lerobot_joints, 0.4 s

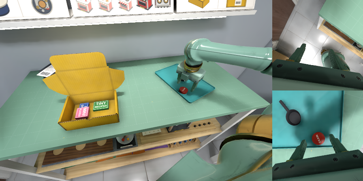R joints 135 91 -129 119 112 -110 146, 390 -483 49, 3 -20 -98, -99 -14 0, 70. L joints 130 92 -107 124 125 -110 68, 408 424 131, 21 1 -98, 0 -100 -1, 70. Torso joints 252. Base. Head -32 46. Camera 172 -42 437, 59 -36 -72, -52 -85 0
{"right_j1.pos": 135.1, "right_j2.pos": 90.6, "right_j3.pos": -128.5, "right_j4.pos": 119.0, "right_j5.pos": 111.9, "right_j6.pos": -109.6, "right_j7.pos": 146.3, "right_grip.pos": 63, "left_j1.pos": 130.4, "left_j2.pos": 91.6, "left_j3.pos": -107.3, "left_j4.pos": 124.2, "left_j5.pos": 124.7, "left_j6.pos": -109.8, "left_j7.pos": 67.9, "left_grip.pos": 64, "t1.pos": 251.9, "forward.pos": 0.0, "left.pos": 0.0, "turn_left.pos": 0.0, "pan.pos": -31.6, "tilt.pos": 45.8}

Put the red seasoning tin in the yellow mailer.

{"right_j1.pos": 131.5, "right_j2.pos": 90.2, "right_j3.pos": -130.4, "right_j4.pos": 118.4, "right_j5.pos": 106.0, "right_j6.pos": -102.7, "right_j7.pos": 143.7, "right_grip.pos": 63, "left_j1.pos": 130.4, "left_j2.pos": 91.7, "left_j3.pos": -107.3, "left_j4.pos": 124.3, "left_j5.pos": 124.7, "left_j6.pos": -109.8, "left_j7.pos": 67.9, "left_grip.pos": 64, "t1.pos": 251.9, "forward.pos": 0.0, "left.pos": 0.0, "turn_left.pos": 0.0, "pan.pos": -31.6, "tilt.pos": 45.8}
